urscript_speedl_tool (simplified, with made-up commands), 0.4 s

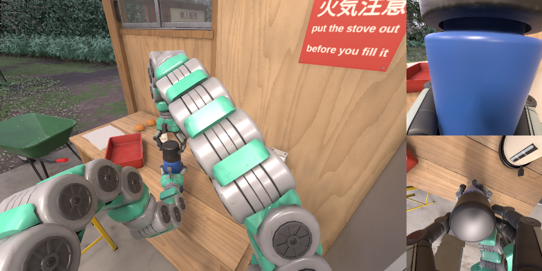R -129 429 600, 0 100 0, 98 0 -21, 65, tips 0 -44 145, 12 38 146, -12 37 146. L -139 542 644, -11 0 99, 99 0 11, 21, tips 0 26 143, 12 -12 144, -12 -12 143. Camera 715, 0 52 85, 100 0 0

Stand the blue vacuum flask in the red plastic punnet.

right: speedl(in_tool([-0.002, -0.002, 0.000, 0.00, 0.02, 1.26]), a=5)
right: rq_move(154)
right: set_thumb([0.000, 0.000, 0.000])
right: set_index([0.000, 0.000, 0.000])
right: set_middle([0.000, 0.000, 0.000])
left: speedl(in_tool([-0.002, -0.004, 0.002, 0.10, 0.00, 0.00]), a=5)
left: rq_move(244)
left: set_thumb([0.000, 0.000, 0.000])
left: set_index([0.000, 0.000, 0.000])
left: set_middle([0.000, 0.000, 0.000])
